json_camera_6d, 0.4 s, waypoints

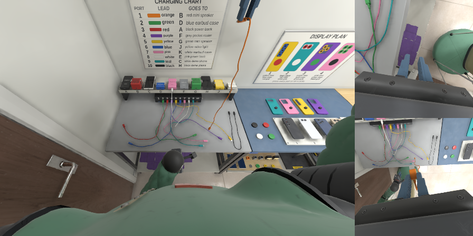R 194 -297 356, 0 55 84, 98 -15 10, 15. L 12 237 698, 14 30 94, 6 95 -31, 21. Base. Head -9 54. Camera 1551, 0 -58 -82
{"right": {"position": [0.194, -0.297, 0.356], "rotation": [-0.175, -0.823, 0.540, 0.985, -0.145, 0.098], "gripper": 0.015}, "left": {"position": [0.012, 0.237, 0.698], "rotation": [0.989, -0.096, -0.112, 0.057, 0.949, -0.309], "gripper": 0.021}, "base": [0.000, 0.000, 0.000], "head": [-0.164, 0.948]}

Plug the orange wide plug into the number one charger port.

{"right": {"position": [0.179, -0.304, 0.363], "rotation": [-0.562, -0.692, 0.453, 0.827, -0.462, 0.320], "gripper": 0.000}, "left": {"position": [0.012, 0.237, 0.698], "rotation": [0.989, -0.096, -0.112, 0.057, 0.949, -0.310], "gripper": 0.021}, "base": [0.000, 0.000, 0.000], "head": [-0.163, 0.947]}
